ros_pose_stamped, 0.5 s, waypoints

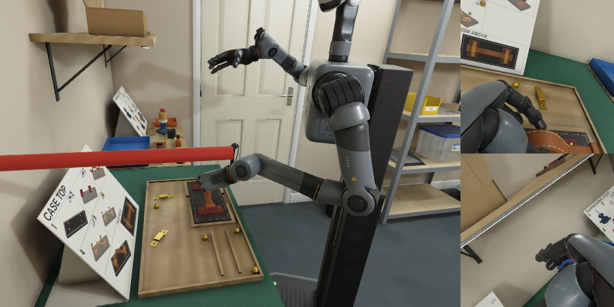R 461 -119 1329, 35 85 -40, 91 -40 -5, 96, tips 17 -13 122, 29 106 123, 6 107 125, -18 107 121. L 463 101 922, 33 -73 -60, -84 -52 18, 10, tips 16 -28 123, 25 -64 124, 6 -45 63, -14 -43 56. Base. Camera 218 1036 1440, 15 -91 -38, -98 -19 5
right_pose: {position: {x: 0.4611, y: -0.1188, z: 1.3295}, orientation: {x: -0.708, y: -0.445, z: -0.448, w: 0.317}}
right_gripper: {position: 0.0960}
right_thumb: {thumb_x: 0.0168, thumb_y: -0.0127, thumb_z: 0.1219}
right_index: {index_x: 0.0291, index_y: 0.1059, index_z: 0.1235}
right_middle: {middle_x: 0.0056, middle_y: 0.1070, middle_z: 0.1246}
right_ring: {ring_x: -0.0180, ring_y: 0.1068, ring_z: 0.1211}
left_pose: {position: {x: 0.4631, y: 0.1014, z: 0.9218}, orientation: {x: 0.799, y: -0.399, z: 0.348, w: 0.285}}
left_gripper: {position: 0.0099}
left_thumb: {thumb_x: 0.0158, thumb_y: -0.0282, thumb_z: 0.1233}
left_index: {index_x: 0.0251, index_y: -0.0643, index_z: 0.1244}
left_middle: {middle_x: 0.0056, middle_y: -0.0448, middle_z: 0.0633}
left_ring: {ring_x: -0.0135, ring_y: -0.0426, ring_z: 0.0563}
base: {forward: 0.0000, left: 0.0000, turn_left: 0.000}

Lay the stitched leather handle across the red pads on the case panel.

right_pose: {position: {x: 0.4609, y: -0.1185, z: 1.3294}, orientation: {x: -0.708, y: -0.445, z: -0.448, w: 0.317}}
left_pose: {position: {x: 0.4609, y: 0.0933, z: 0.9050}, orientation: {x: 0.797, y: -0.402, z: 0.347, w: 0.286}}
left_gripper: {position: 0.0000}
left_thumb: {thumb_x: 0.0186, thumb_y: -0.0407, thumb_z: 0.1203}
left_index: {index_x: 0.0241, index_y: -0.0527, index_z: 0.1206}
left_middle: {middle_x: 0.0056, middle_y: -0.0449, middle_z: 0.0633}
left_ring: {ring_x: -0.0134, ring_y: -0.0427, ring_z: 0.0562}
